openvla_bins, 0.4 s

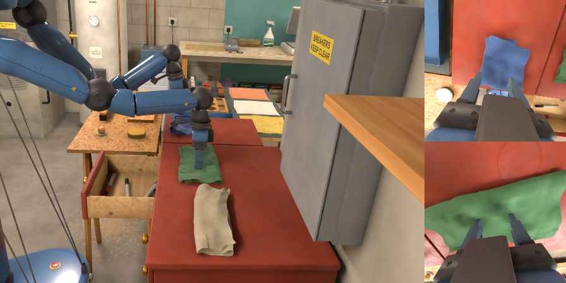R -48 67 1328, -6 91 40, 5 40 -91, 60. L -131 -145 1608, 14 90 41, 5 40 -91, 59. Base. Camera 1530, 6 -91 -40

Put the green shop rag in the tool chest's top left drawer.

127 131 130 128 128 128 163 128 128 128 128 128 128 160 128 128 128
